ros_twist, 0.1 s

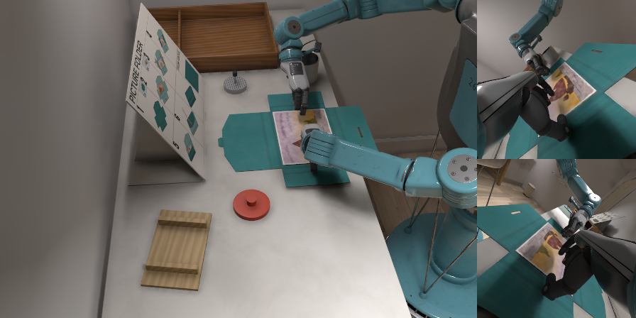R 471 -297 19, 5 23 -97, 22 95 24, 30, tips 16 15 107, 16 78 108, 6 43 74. L 509 -136 13, -5 -23 -97, 22 95 -24, 31, tips 16 -15 107, 16 -78 107, 6 -44 74. Base. Camera 955 697 931, -21 -68 -71, -95 31 -2

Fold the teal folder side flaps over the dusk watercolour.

right_twist: {linear: {x: 0.000, y: -0.019, z: 0.062}, angular: {x: 0.00, y: 0.00, z: 0.00}}
right_gripper: {position: 0.030}
right_thumb: {thumb_x: 0.000, thumb_y: 0.000, thumb_z: 0.000}
right_index: {index_x: 0.000, index_y: 0.000, index_z: 0.000}
right_middle: {middle_x: 0.000, middle_y: 0.000, middle_z: 0.000}
left_twist: {linear: {x: 0.008, y: 0.025, z: 0.083}, angular: {x: 0.00, y: 0.00, z: 0.00}}
left_gripper: {position: 0.031}
left_thumb: {thumb_x: 0.000, thumb_y: 0.000, thumb_z: 0.000}
left_index: {index_x: 0.000, index_y: 0.000, index_z: 0.000}
left_middle: {middle_x: 0.000, middle_y: 0.000, middle_z: 0.000}
cmd_vel: {linear: {x: 0.000, y: 0.000}, angular: {z: 0.00}}
